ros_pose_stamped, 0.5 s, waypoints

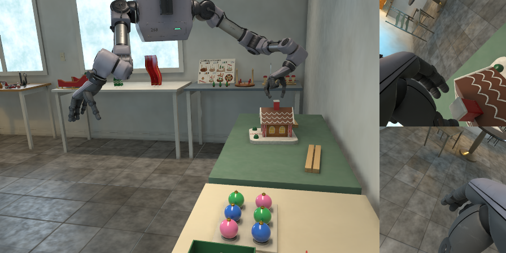R 571 -423 1040, 17 -1 -99, -57 -82 -9, 96, tips 15 -12 123, 26 105 124, 5 106 125, -16 106 122, -40 102 103. L 391 462 1017, 31 -13 -94, 41 91 0, 42, tips 15 -18 124, 23 -75 126, 5 -75 126, -11 -41 62, -27 -38 56. Base. Camera 1767 -334 1299, -93 24 -26, 26 96 -5
right_pose: {position: {x: 0.5712, y: -0.4228, z: 1.0400}, orientation: {x: -0.949, y: 0.303, z: -0.084, w: 0.019}}
right_gripper: {position: 0.0960}
right_thumb: {thumb_x: 0.0150, thumb_y: -0.0121, thumb_z: 0.1231}
right_index: {index_x: 0.0259, index_y: 0.1054, index_z: 0.1244}
right_middle: {middle_x: 0.0050, middle_y: 0.1063, middle_z: 0.1253}
right_ring: {ring_x: -0.0161, ring_y: 0.1062, ring_z: 0.1217}
right_little: {little_x: -0.0397, little_y: 0.1020, little_z: 0.1032}
left_pose: {position: {x: 0.3913, y: 0.4616, z: 1.0171}, orientation: {x: 0.207, y: 0.963, z: -0.034, w: 0.166}}
left_gripper: {position: 0.0422}
left_thumb: {thumb_x: 0.0150, thumb_y: -0.0178, thumb_z: 0.1245}
left_index: {index_x: 0.0230, index_y: -0.0752, index_z: 0.1258}
left_middle: {middle_x: 0.0050, middle_y: -0.0749, middle_z: 0.1257}
left_ring: {ring_x: -0.0114, ring_y: -0.0406, ring_z: 0.0617}
left_little: {little_x: -0.0272, little_y: -0.0380, little_z: 0.0557}
base: {forward: 0.0000, left: 0.0000, turn_left: 0.000}

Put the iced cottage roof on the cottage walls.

right_pose: {position: {x: 0.5711, y: -0.4227, z: 1.0400}, orientation: {x: -0.949, y: 0.303, z: -0.084, w: 0.019}}
right_thumb: {thumb_x: 0.0150, thumb_y: -0.0120, thumb_z: 0.1231}
left_pose: {position: {x: 0.3773, y: 0.3861, z: 1.0789}, orientation: {x: 0.207, y: 0.963, z: -0.036, w: 0.166}}
left_gripper: {position: 0.0443}
left_thumb: {thumb_x: 0.0150, thumb_y: -0.0169, thumb_z: 0.1244}
left_index: {index_x: 0.0233, index_y: -0.0758, index_z: 0.1258}
left_middle: {middle_x: 0.0050, middle_y: -0.0756, middle_z: 0.1257}
left_ring: {ring_x: -0.0115, ring_y: -0.0399, ring_z: 0.0650}
left_little: {little_x: -0.0272, little_y: -0.0375, little_z: 0.0591}
base: {forward: 0.0002, left: 0.0001, turn_left: 0.000}
